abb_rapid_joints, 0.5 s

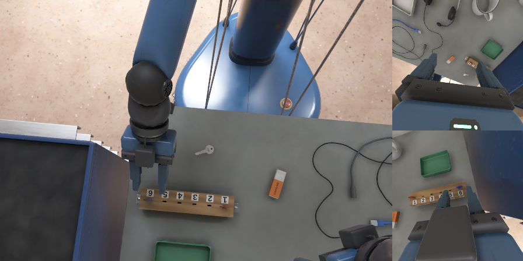R joints 12 -19 95 18 -31 -21, 452 -262 884, 72 0 -69, -4 -100 -4, 42. L joints -21 23 93 0 -113 -139, 541 41 1076, 6 -3 -100, 34 -94 5, 94. Torso joints 845. Camera 477 -168 1627, -19 -2 -98, -9 100 0
T_ROB_R: MoveAbsJ [12.5,-18.9,94.5,17.6,-31.5,-20.8], vmax, fine, tool0;
T_ROB_R: g_MoveTo 42.1;
T_ROB_L: MoveAbsJ [-20.6,23.2,93.3,0.3,-112.8,-139.3], vmax, fine, tool0;
T_ROB_L: g_MoveTo 94.0;
Set_torso [845.0];

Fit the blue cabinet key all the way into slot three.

T_ROB_R: MoveAbsJ [12.9,-17.1,92.1,19.3,-30.4,-25.8], vmax, fine, tool0;
